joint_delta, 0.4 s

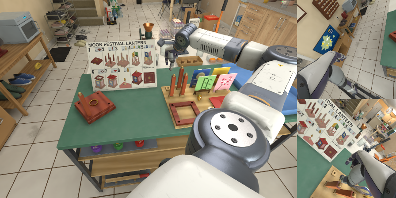R joints 89 104 -89 94 70 -57 35, 411 -691 209, 0 0 -100, 77 -63 0, 24, tips 15 19 124, 15 74 125, 6 43 75, -10 40 66, -21 39 59. L joints 81 25 -68 101 50 -96 65, 594 52 274, 0 0 -100, -100 0 0, 96, tips 15 12 123, 21 -106 124, 4 -106 125, -13 -107 122, -28 -104 102. Torso joints 725. Base. Head -54 44. Camera 98 -67 620, 42 -58 -69, -81 -58 0

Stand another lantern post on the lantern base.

R497516500381558526404501t500500500m500500499r500500500l500500499 L501500500499500500499500 B500500500
